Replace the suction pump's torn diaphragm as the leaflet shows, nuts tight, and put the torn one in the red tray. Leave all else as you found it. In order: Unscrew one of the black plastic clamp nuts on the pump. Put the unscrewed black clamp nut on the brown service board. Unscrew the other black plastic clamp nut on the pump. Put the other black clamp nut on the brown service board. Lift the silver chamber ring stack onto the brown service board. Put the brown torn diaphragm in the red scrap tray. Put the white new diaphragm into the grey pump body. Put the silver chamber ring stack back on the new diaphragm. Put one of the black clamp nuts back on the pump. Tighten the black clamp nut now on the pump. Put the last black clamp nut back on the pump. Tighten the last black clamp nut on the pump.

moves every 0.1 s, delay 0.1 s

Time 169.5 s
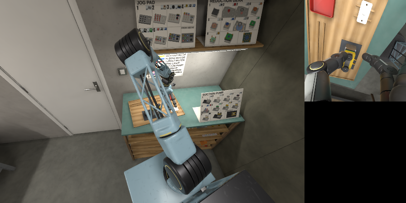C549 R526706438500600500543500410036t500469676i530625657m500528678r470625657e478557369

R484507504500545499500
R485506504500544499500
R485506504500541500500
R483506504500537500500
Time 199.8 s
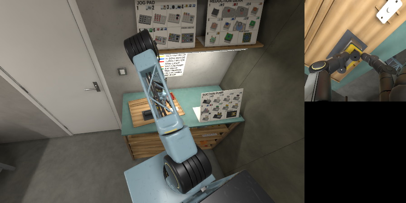C549 R514720437500600500581500441027t500474676i530625657m500524678r470624657e487557375

R500500500500498500500t500502500
R500500500500496500500t500502499m500498499
R500500500500494500500t500505498i500496504m500491497r500498502
R500500500500482500500t500509496i500493506m500485494r500494505
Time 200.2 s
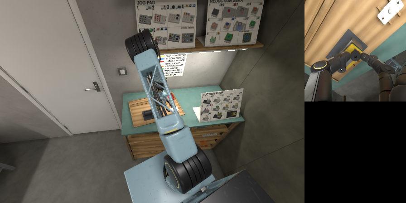C549 R515720437500600500583500444023t500476676i530625657m500523678r470624657e488557375

R500500500500464500500t500511496i500493506m500484494r500492507
R500500500500450500500i500492506r500492506
R500499499500444500500i500492506r500492506
R500499499500442501500i500492506r500492506
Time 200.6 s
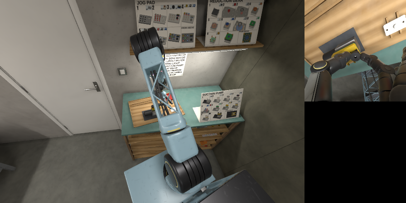C549 R514720437500600500599500484021t500477675i530617663m500521677r470617663e494555376

R500499500500440501500i500492505r500492505
R500499500500439501500i500492505r500492505
R500499500500439500500i500492505
R500499500500439500500i500492505r500494504
